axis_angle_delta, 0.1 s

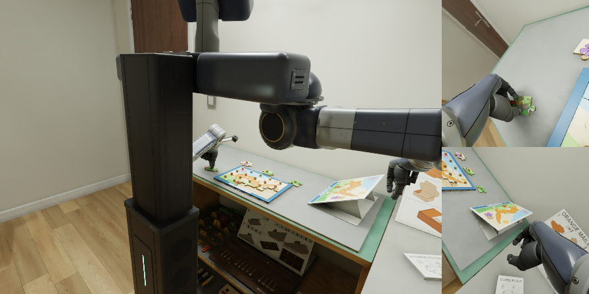R 403 -410 190, 3 2 -100, 91 42 4, 12, tips 15 28 125, 15 66 126, 6 44 74, -10 40 66, -21 39 60. L 408 338 37, 2 3 -100, -50 -87 -4, 7, tips 15 -32 125, 15 -64 125, 7 -43 74, -10 -40 66, -21 -39 59. Base. Camera -398 -443 518, 71 63 -32, 68 -74 4

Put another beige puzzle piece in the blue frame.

right position: 0.0 0.0 0.0; gripper: 1.2; thumb: 0.0 -0.1 0.0; index: 0.0 0.0 0.0; middle: 0.0 -0.1 -0.1; ring: 0.0 0.0 -0.1; little: 0.0 0.0 -0.1
left position: 0.0 0.0 -0.3; gripper: 0.1; thumb: 0.0 -0.5 0.0; index: 0.0 0.4 0.0; middle: 0.0 0.0 0.0; ring: 0.0 0.0 0.0; little: 0.0 0.0 -0.1
base: 0.0 0.0 0.0
